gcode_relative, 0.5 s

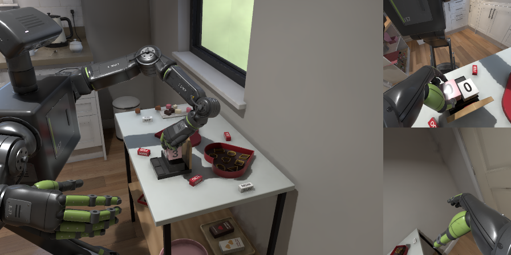R 307 -386 343, 65 66 -37, 74 -65 15, 96, tips 15 -12 123, 21 106 124, 4 106 125, -13 107 122, -28 104 102. L 426 142 124, -6 42 -91, 95 31 9, 28, tips 16 -18 124, 15 -77 125, 6 -45 63, -10 -43 56, -22 -42 50. Base. Camera 469 -815 709, 2 88 -47, 100 -1 2

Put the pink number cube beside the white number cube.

T1 G91 G1 X0.2 Y-0.2 Z-0.1
T2 G91 G1 X4.5 Y7.8 Z-23.4 A-0.9 B1.2 C0.4 S13.1
